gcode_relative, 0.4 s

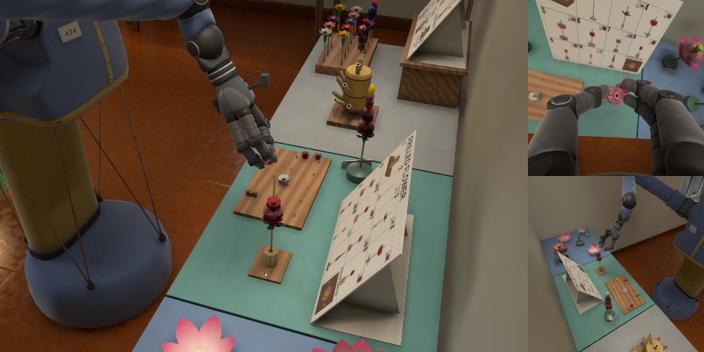R 815 -248 295, 56 -9 -82, 17 -96 22, 21, tips 0 -22 177, 15 19 177, -15 24 178. Camera 1182 -1127 981, -31 72 -62, 92 40 1

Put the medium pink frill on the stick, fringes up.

G91 G1 X8.2 Y-46.7 Z21.0 A-0.3 B-0.2 C-0.1 S6.2
